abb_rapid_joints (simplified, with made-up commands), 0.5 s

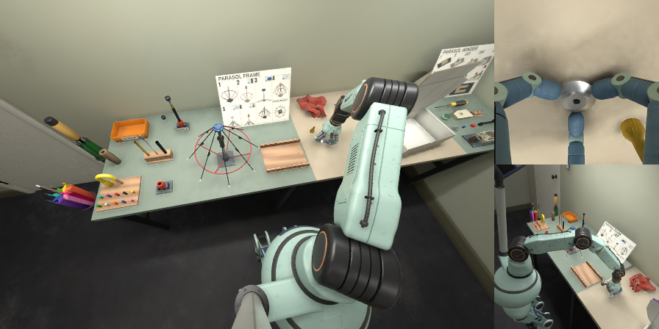R joints 31 63 69 5 42 -68, 504 -329 2, -1 -1 -100, 83 55 -1, 35, tips 0 -26 132, 22 12 132, -22 12 132. Torso joints 283. Base. Camera 35 199 774, 45 -8 -89, -18 -98 0
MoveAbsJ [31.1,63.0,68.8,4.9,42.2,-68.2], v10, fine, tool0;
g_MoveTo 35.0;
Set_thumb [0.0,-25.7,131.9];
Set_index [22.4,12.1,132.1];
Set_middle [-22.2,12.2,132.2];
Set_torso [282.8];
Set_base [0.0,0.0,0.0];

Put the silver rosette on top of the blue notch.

MoveAbsJ [28.4,51.7,76.7,4.6,43.3,-65.5], v200, fine, tool0;
g_MoveTo 20.0;
Set_thumb [0.0,-23.5,130.9];
Set_index [17.4,9.9,129.8];
Set_middle [-17.2,10.2,130.1];
Set_base [0.1,0.1,0.0];
